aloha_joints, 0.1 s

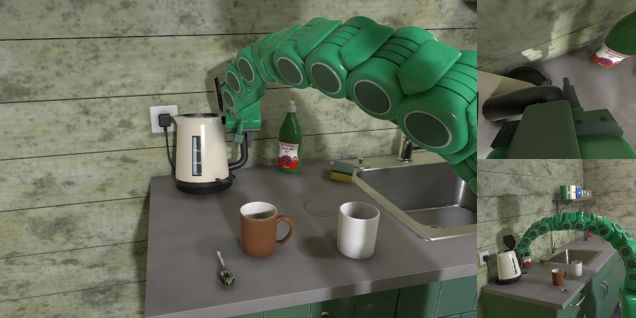R joints 30 14 -22 12 12 17 34, 892 -76 132, 51 -29 -81, -47 -88 1, 27. Camera 0 446 466, 81 -46 -35, -50 -87 -2
[0.530, 0.242, -0.393, 0.213, 0.213, 0.293, 0.598, 0.29]

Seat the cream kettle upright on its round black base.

[0.513, 0.237, -0.381, 0.228, 0.247, 0.271, 0.561, 0.00]
